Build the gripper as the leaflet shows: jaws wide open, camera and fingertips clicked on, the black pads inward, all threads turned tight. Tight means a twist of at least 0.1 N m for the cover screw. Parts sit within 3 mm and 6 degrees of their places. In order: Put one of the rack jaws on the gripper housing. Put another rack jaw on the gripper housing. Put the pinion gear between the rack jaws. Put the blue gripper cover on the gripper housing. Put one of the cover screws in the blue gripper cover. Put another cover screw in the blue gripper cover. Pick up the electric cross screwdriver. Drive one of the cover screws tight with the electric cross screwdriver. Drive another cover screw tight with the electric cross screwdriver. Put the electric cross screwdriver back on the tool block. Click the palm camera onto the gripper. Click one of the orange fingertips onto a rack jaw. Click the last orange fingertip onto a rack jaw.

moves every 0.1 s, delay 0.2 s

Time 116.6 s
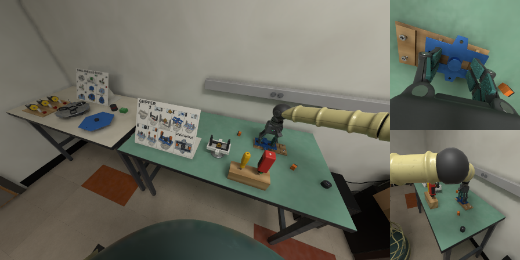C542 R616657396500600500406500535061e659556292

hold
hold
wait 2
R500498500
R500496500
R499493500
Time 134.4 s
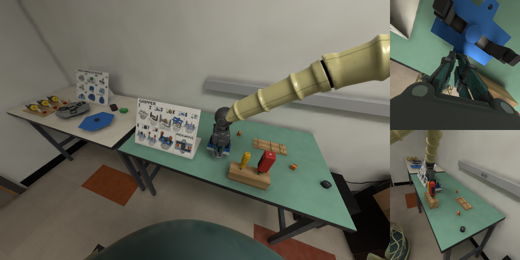C542 R532643365499600500600501491010e608508313

hold
hold
hold
R500500500500500500512
hold
hold
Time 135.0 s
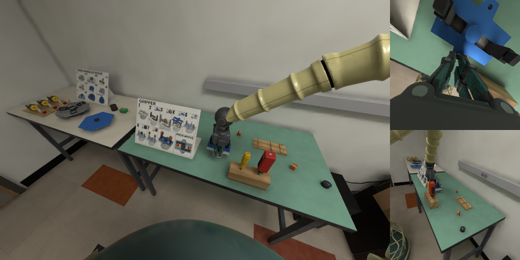C542 R532643365499600500600501491010e608507313

hold
R499499500
R499495500
R500490499
R500482499
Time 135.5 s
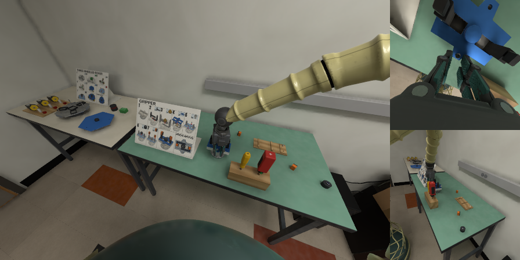C542 R532643365499600500600501491022e608507313

R501474500
R506468501
R512467503500499500508
R524472505
R536477508499498500500
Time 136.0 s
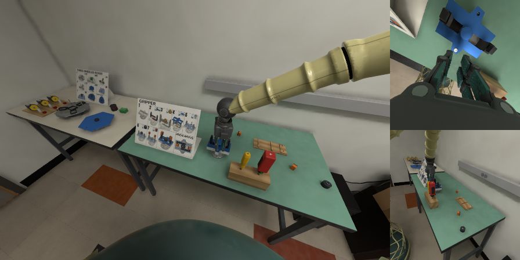C542 R534630365499600500600501492022e612503307

R547484509499497500500
R554491510500496499500
R557498511500496499500
R556505512500497499500
R556513512500497499500
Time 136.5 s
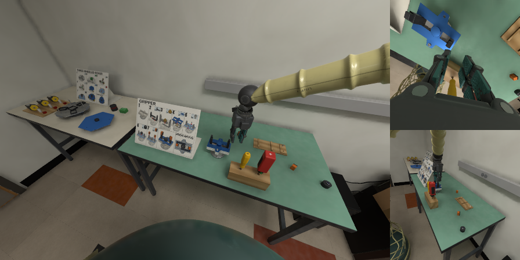C542 R554621369499600500600501496030e628504295

R556517511500496499500
R556519511500496499500
R556520511500496499500
R556521511500497499500
R556521511501497499500
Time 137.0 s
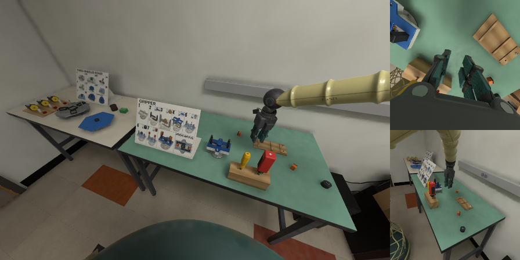C542 R588628376499600499600501504030e644514287

R555520511501496499500
R555520511500496499500
R554520511500496499500
R551519510501497499500
R545516509501497499500
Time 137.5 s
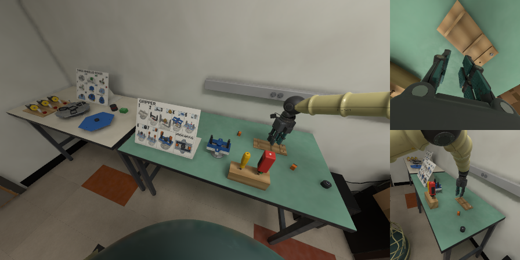C542 R619640382499600499599501511030e655527282

R538513508
R529512507500498499500
R522511505
R515510503
R510509502501499500500
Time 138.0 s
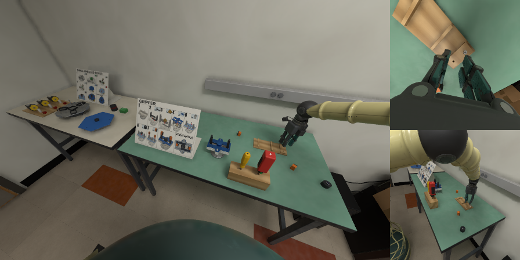C542 R640648386500600499599500516030e660536280

R505509502
R502507501
R500503500
hold
hold
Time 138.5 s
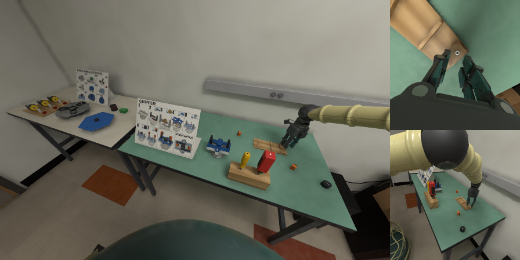C542 R644653387500600500599500516030e661540281

hold
R499502500
R499504500
R500506500
R500508500
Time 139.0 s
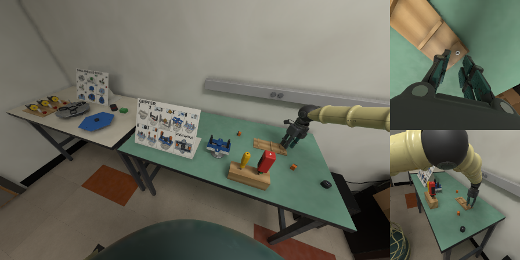C542 R644654387500600500599500516030e662540281

R499509500
R499508500
R500506500
R500503500
hold
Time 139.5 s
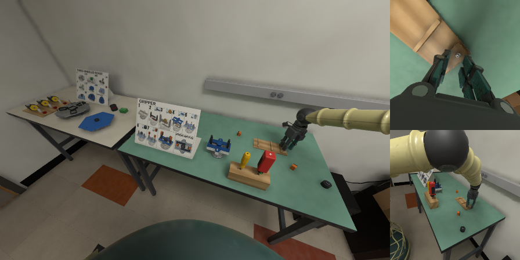C542 R644658387500600500599500516030e661542283

R499500500500500500479
hold
hold
hold
hold
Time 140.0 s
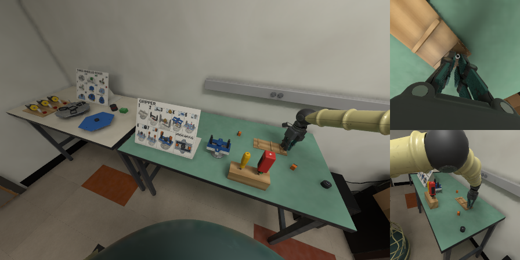C542 R644659387500600500599500516010e661543283

hold
R500497500
R500495500
R499493500
R498491500
R494489500500497500500
R488487501500492500495
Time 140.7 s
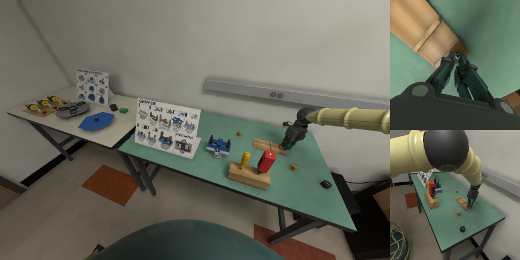C542 R644656387500600500599500516010e662542282

R478485502500485500495
R468483503500479500495
R458483503500473500500
R452484504500468500500
R448484504499466500500
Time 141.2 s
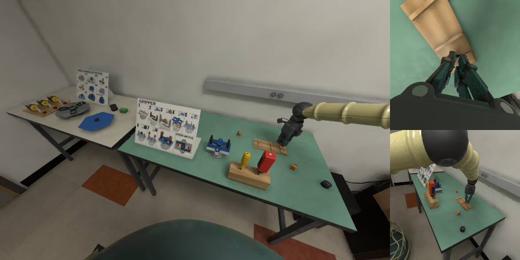C542 R633649388500600500591500542010e660539282

R448484504499466500500
R448484504500466500500
R448484503500466500500
R449483504500466501500
R449484504499466501500
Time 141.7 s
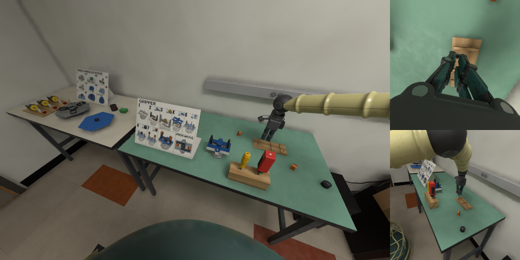C542 R605640390500600500547500588010e654534290

R449484504499466500500
R448485504500466500500
R448487504500466501500
R448492504500466501500
R450498504500468500500
